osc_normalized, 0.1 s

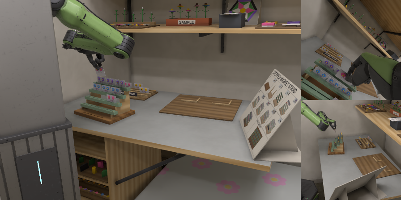R 320 -443 268, -3 -27 -96, 33 -91 25, 0, tips 21 42 124, 21 54 125, 6 34 78, -10 33 67. Base. Camera -1136 131 559, 82 -50 -30, -53 -85 -3

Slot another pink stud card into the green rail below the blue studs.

[0.007, -0.007, -0.057, 0.029, 0.009, 0.000, 1.00, 0.000, 0.000, 0.000, 0.000, 0.000, 0.000, 0.000, 0.000, 0.000, 0.000, 0.000, 0.000, 0.000, 0.000, 0.000]
